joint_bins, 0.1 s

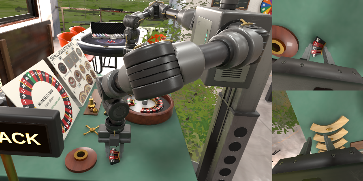R joints 101 56 -115 111 -73 0 -38, 458 -399 117, 0 0 -100, -2 100 0, 41. L joints 90 44 -121 108 -60 -10 -113, 456 327 19, 1 0 -100, -100 -9 0, 36. Torso joints 753. Base. Camera 387 861 557, 1 -89 -45, -100 -4 6

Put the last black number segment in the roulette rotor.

128 128 128 128 128 128 128 94 131 129 129 131 125 129 132 61 128 128 128 128
